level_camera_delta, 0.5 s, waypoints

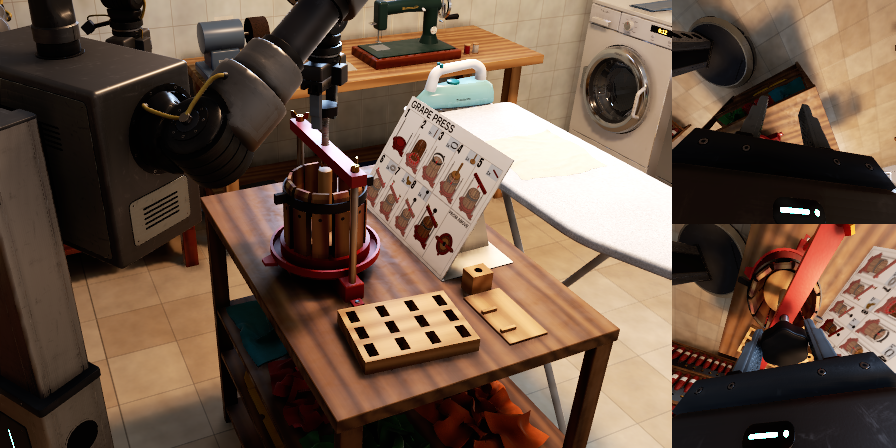R -20 530 1350, 0 100 0, 43 0 90, 55. L -446 534 1537, 0 100 0, 28 0 96, 44. Base. Camera 1681, 0 50 87, 100 -1 0

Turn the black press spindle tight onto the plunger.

R499501498500640500490 L499500499501500500500 B500500500
